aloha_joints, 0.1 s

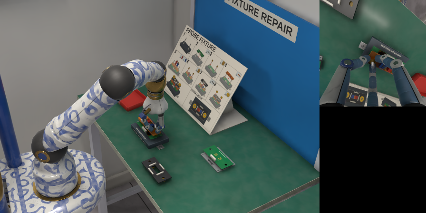R joints 36 40 69 111 -43 60 -46, 461 116 72, -1 1 -100, -14 99 1, 13, tips 0 -15 147, 13 7 148, -12 7 147. Torso joints 499. Base. Camera -8 -1093 1131, 30 75 -60, 93 -37 0
[0.620, 0.694, 1.199, 1.939, -0.744, 1.055, -0.802, 0.09, 0.000, -0.015, 0.147, 0.013, 0.007, 0.148, -0.012, 0.007, 0.147, 0.499, 0.000, 0.000, 0.000]

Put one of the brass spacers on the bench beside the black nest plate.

[0.619, 0.695, 1.198, 1.938, -0.744, 1.055, -0.802, 0.00, 0.000, -0.008, 0.144, 0.003, 0.002, 0.142, -0.006, 0.003, 0.143, 0.499, 0.000, 0.000, 0.000]
